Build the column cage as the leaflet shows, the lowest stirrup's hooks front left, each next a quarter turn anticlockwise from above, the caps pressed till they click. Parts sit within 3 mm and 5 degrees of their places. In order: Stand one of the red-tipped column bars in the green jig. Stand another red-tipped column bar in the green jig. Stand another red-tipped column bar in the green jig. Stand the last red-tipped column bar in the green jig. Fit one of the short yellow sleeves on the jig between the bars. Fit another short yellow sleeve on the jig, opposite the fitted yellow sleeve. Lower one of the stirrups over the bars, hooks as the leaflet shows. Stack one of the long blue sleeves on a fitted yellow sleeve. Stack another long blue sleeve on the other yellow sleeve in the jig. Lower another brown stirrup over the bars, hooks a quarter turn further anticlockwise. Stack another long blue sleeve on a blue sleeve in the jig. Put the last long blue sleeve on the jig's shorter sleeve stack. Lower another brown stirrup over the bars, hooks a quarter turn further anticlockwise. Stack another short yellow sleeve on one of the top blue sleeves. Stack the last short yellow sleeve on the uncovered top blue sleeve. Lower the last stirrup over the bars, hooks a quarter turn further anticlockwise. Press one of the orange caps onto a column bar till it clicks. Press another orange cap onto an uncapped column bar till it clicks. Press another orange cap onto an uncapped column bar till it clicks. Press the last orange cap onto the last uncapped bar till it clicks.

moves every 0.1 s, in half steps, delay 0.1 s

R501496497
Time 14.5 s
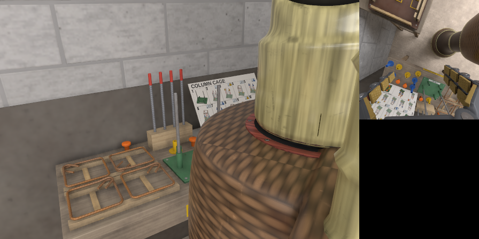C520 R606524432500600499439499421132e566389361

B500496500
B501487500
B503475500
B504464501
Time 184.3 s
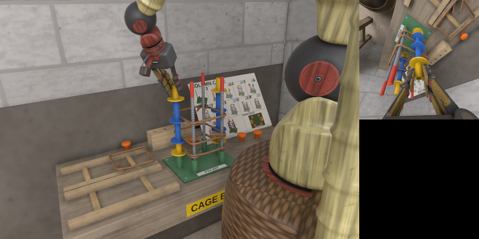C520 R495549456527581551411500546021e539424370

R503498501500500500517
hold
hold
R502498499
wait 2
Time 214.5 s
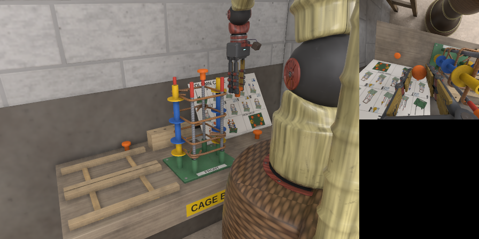C520 R558557493501600501426501433039e560429406

R460380436
R457386429
R452394422
R448406415
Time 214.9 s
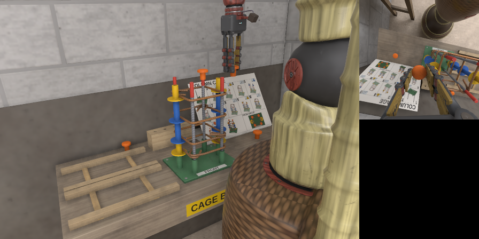C520 R551536483501600501426501433039e558419387

R446426410
R451466418
R461508434
R478536461
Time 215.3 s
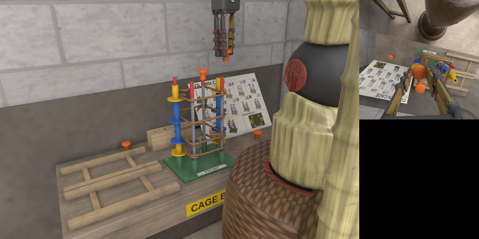C520 R541520467501600501426501433039e559414368

R492540484499500503500
R501524497
hold
R501496497
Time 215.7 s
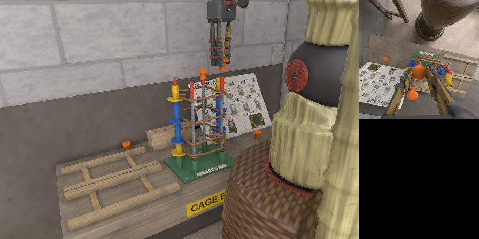C520 R536527460500600500426500433039e558414367

hold
hold
R499510498
R501522497
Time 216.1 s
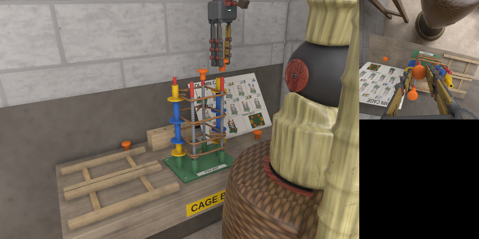C520 R536527460500600500426500433039e558414367

R501526497498500501500
R501520497
R501516497
R502514495
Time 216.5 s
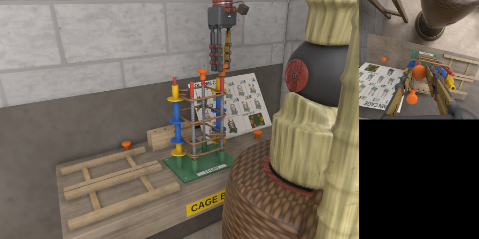C520 R536531460500600499426499433039e558415370

hold
R501500497
hold
hold
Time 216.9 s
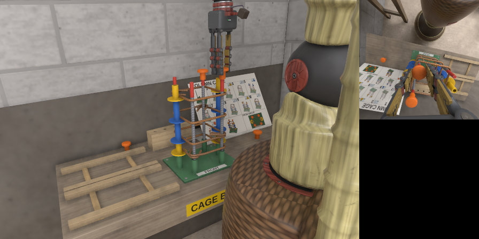C520 R537534460500600499426499433039e558415370

hold
R501508497
R500520496
R500526496
R499524498
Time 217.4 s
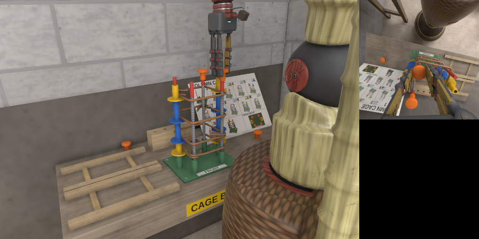C520 R537536460500600499426499433039e557416372

R501522497
R501522497
R502522495500500500500
R502520495
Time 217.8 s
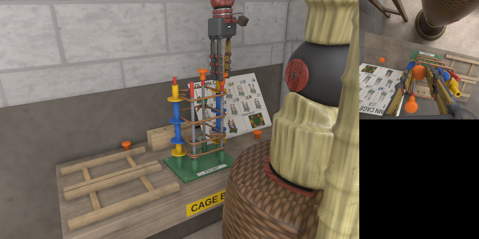C520 R536539460500600500426500433039e557416373

R502512495
R502502495
R502496495
R502490495
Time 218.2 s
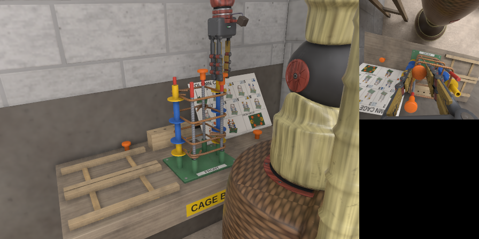C520 R536539460500600500426500433039e557416373

hold
hold
hold
R501494497
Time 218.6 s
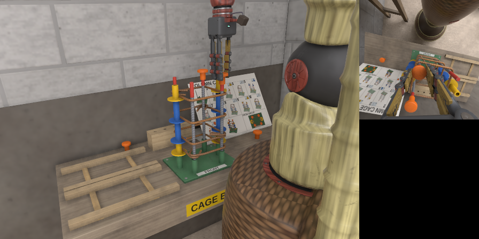C520 R536538460500600500426500433039e557416372

R501494497
R501496497
R501498497
R500500496500500500516
hold
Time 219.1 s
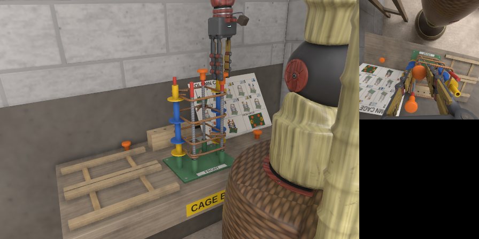C520 R537538460500600500426500433039e557416372

hold
R501496497
hold
hold
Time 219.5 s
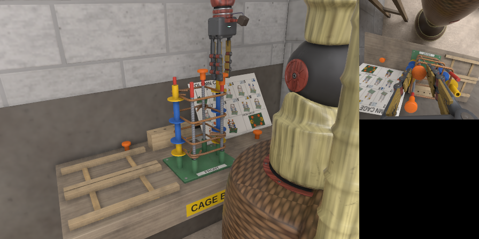C520 R537538460500600500426500433047e557416372

hold
hold
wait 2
R501462497
R506430504
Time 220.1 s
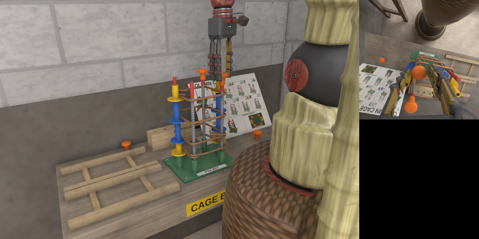C520 R537539460500600500426500433055e557416372

R529422530502504499500
R556452556500508500500
R573504577498512501500
R578550585500512500500
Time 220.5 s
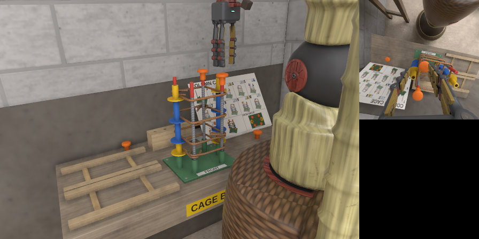C520 R542527465500600500424500435055e559415372

R579582581499510498500
R577588577501510497500
R572590571502510499500
R569594568504510499500
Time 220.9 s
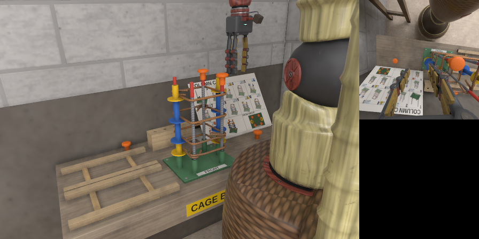C520 R557540482499600498420499440055e560421391

R566598565504510499500
R565602563503508497500
R563606562502508499500
R560608560502508499500
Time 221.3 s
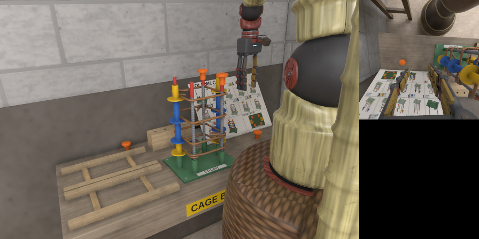C520 R570560496499600498416499446055e565431410

R557610557504508499500
R555612554504508499500
R550616547504508499500
R545616543504506499500
